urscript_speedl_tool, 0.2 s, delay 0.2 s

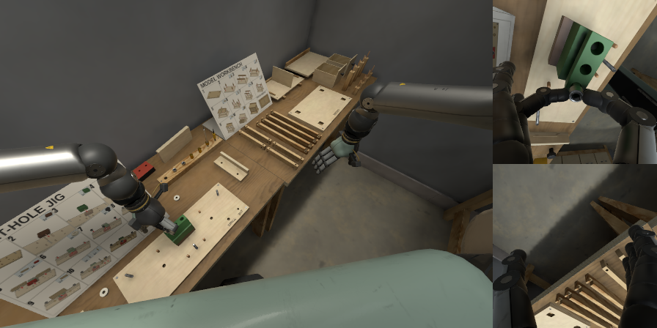R 354 613 451, 0 100 0, -99 0 -16, 126, tips 0 -75 145, 23 74 147, 0 74 147, -23 74 147. L -257 613 189, 19 97 -17, 91 -23 -34, 13, tips 0 18 128, 23 -80 145, 0 -13 130, -23 -77 145. Base. Head -9 53. Camera 735, 0 80 59, 100 0 0

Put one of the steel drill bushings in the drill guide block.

speedl(in_tool([0.000, 0.000, 0.000, 0.00, 0.00, 0.00]), a=5) # right
rq_move(0) # right
set_thumb([0.000, 0.000, 0.000]) # right
set_index([0.000, 0.000, 0.000]) # right
set_middle([0.000, 0.000, 0.000]) # right
set_ring([0.000, 0.000, 0.000]) # right
speedl(in_tool([0.000, 0.002, 0.023, 0.00, 0.00, 0.00]), a=5) # left
rq_move(255) # left
set_thumb([0.000, 0.000, 0.000]) # left
set_index([0.000, 0.000, 0.000]) # left
set_middle([0.000, 0.000, 0.000]) # left
set_ring([0.000, 0.000, 0.000]) # left
set_base([0.000, 0.000, 0.00])
set_head([0.00, 0.00])
